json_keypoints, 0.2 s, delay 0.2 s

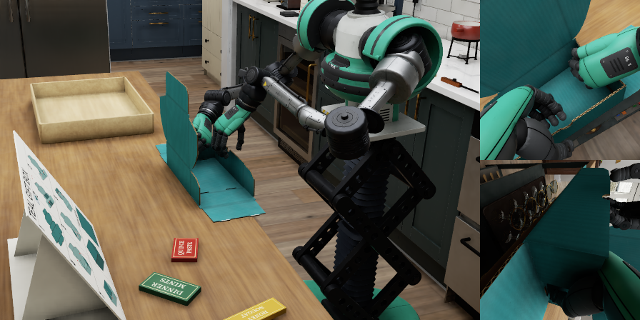R 521 -113 872, 77 0 -64, -1 100 -1, 0, tips 15 40 124, 21 52 126, 4 52 125, -12 51 121, -27 50 110. L 409 -8 928, -20 -15 -97, -98 4 20, 30, tips 15 -25 124, 21 -69 125, 4 -69 125, -12 -70 121, -28 -72 109. Base. Camera 930 1478 1552, -32 -87 -39, -94 34 2
{"right": {"points": [428.3, -113.7, 948.5, 521.1, -123.4, 872.3, 520.8, -103.5, 872.1], "thumb": [15.5, 40.2, 123.8], "index": [20.9, 52.1, 126.0], "middle": [4.3, 52.2, 124.9], "ring": [-12.1, 51.1, 120.8], "little": [-27.4, 49.6, 109.5]}, "left": {"points": [433.5, 10.3, 1044.3, 384.8, -6.6, 933.1, 433.3, -8.5, 923.2], "thumb": [14.9, -24.7, 124.3], "index": [21.4, -69.3, 125.0], "middle": [3.7, -69.2, 125.3], "ring": [-12.4, -69.8, 121.3], "little": [-27.7, -72.0, 109.0]}, "base": [0.0, 0.0, 0.000]}

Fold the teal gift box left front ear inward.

{"right": {"points": [429.1, -114.5, 943.7, 522.7, -124.0, 868.6, 522.5, -104.0, 868.4], "thumb": [18.4, 72.0, 107.7], "index": [19.0, 29.9, 115.0], "middle": [3.8, 48.9, 123.4], "ring": [-11.8, 48.9, 119.8], "little": [-25.5, 46.8, 108.4]}, "left": {"points": [428.4, 17.3, 1070.5, 383.3, 2.5, 957.5, 432.1, -1.8, 949.5], "index": [21.4, -69.4, 124.8], "middle": [3.7, -69.3, 125.3], "ring": [-12.9, -69.9, 121.2], "little": [-27.7, -72.2, 109.0]}, "base": [0.0, 0.1, 0.000]}
